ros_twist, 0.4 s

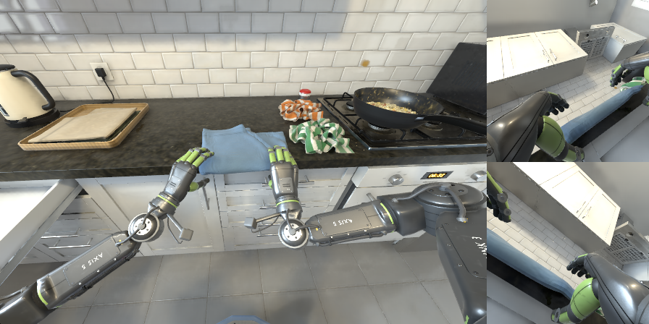R 525 -89 918, 94 6 -34, 34 3 94, 80, tips 15 -1 124, 21 94 125, 4 94 125, -12 95 122, -27 94 108. L 507 113 919, 82 -47 -34, -29 17 -94, 81, tips 15 1 124, 21 -94 125, 4 -94 125, -12 -94 122, -28 -95 107. Base. Head 0 40. Camera 106 1 1281, 76 0 -64, 0 -100 0

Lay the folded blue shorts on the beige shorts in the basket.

right_twist: {linear: {x: -0.010, y: -0.002, z: 0.006}, angular: {x: 0.00, y: 0.19, z: 0.00}}
right_gripper: {position: 0.080}
right_thumb: {thumb_x: 0.000, thumb_y: 0.000, thumb_z: 0.000}
right_index: {index_x: 0.000, index_y: 0.000, index_z: 0.000}
right_middle: {middle_x: 0.000, middle_y: 0.000, middle_z: 0.000}
right_ring: {ring_x: 0.000, ring_y: 0.000, ring_z: 0.000}
right_little: {little_x: 0.000, little_y: 0.000, little_z: 0.000}
left_twist: {linear: {x: -0.007, y: -0.002, z: 0.005}, angular: {x: 0.10, y: 0.17, z: 0.00}}
left_gripper: {position: 0.081}
left_thumb: {thumb_x: 0.000, thumb_y: 0.000, thumb_z: 0.000}
left_index: {index_x: 0.000, index_y: 0.000, index_z: 0.000}
left_middle: {middle_x: 0.000, middle_y: 0.000, middle_z: 0.000}
left_ring: {ring_x: 0.000, ring_y: 0.000, ring_z: 0.000}
left_little: {little_x: 0.000, little_y: 0.000, little_z: 0.000}
cmd_vel: {linear: {x: 0.000, y: 0.000}, angular: {z: 0.000}}
head: {pan: 0.00, tilt: 0.00}
